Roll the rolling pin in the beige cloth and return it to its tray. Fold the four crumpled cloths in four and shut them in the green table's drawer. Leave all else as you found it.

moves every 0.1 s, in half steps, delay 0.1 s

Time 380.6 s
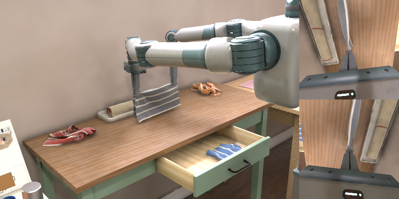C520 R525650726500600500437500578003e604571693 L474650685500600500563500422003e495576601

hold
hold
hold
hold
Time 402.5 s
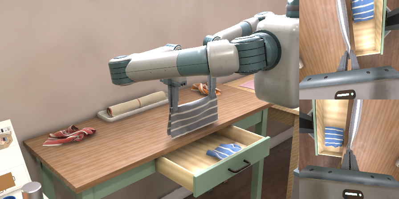C520 R569650671500600500437500577002e643566710 L519650630500600499563499423011e472581560

hold
hold
hold
hold
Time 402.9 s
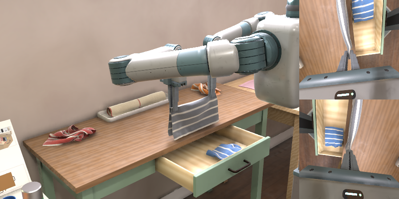C520 R569650671500600500437500577002e643566710 L519650630500600499563500423011e472581560

hold
hold
hold
hold
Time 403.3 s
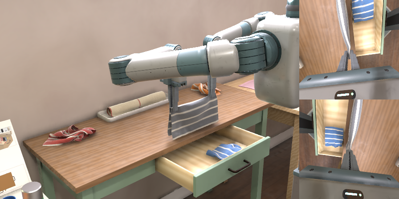C520 R569650671500600500437500577002e643566710 L519650630500600499563500423011e472581560

hold
R497504505 L497502505
R489510512501500502500 L490508514
R480518523 L481516525502502499500
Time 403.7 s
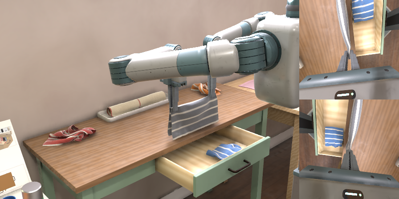C520 R569650671500600500437500577002e643566710 L519650630500600499563500423011e472581560

R473524532 L473522534
R468528538500500500500 L471528539
R469530540497500499500 L469530540499500498500
R469530540 L469530540497500499500
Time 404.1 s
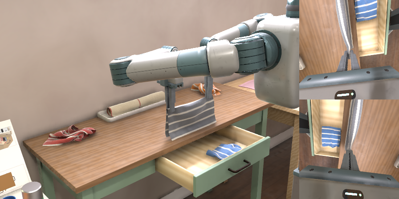C520 R565653676500600499437500577002e641569709 L515653635501600500563499422011e472582561

R469530540497500499500 L471530539497500497500
R471532539497500497500 L470532537495500497500
R472534537494500496500 L472534537494500496500
R473536534492500494500 L471536535492500494500
